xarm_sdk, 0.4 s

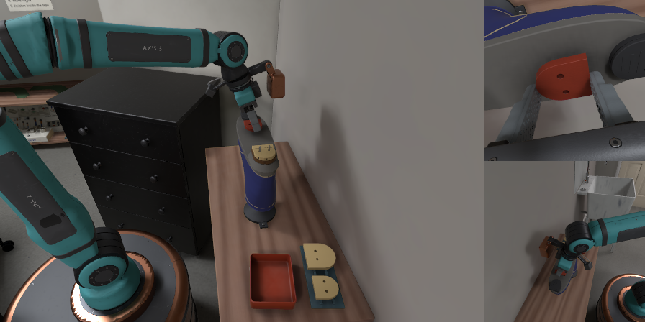R 556 156 240, 33 -2 -94, 3 100 -1, 53. Camera 389 -580 672, 14 78 -61, 99 -17 0
arm.set_servo_cartesian([555.6, 156.3, 239.9, -179.6, 19.5, 178.4])
arm.set_gripper_position(406)

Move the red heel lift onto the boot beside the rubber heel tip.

arm.set_servo_cartesian([555.4, 159.6, 227.8, -179.9, 19.6, 178.3])
arm.set_gripper_position(329)
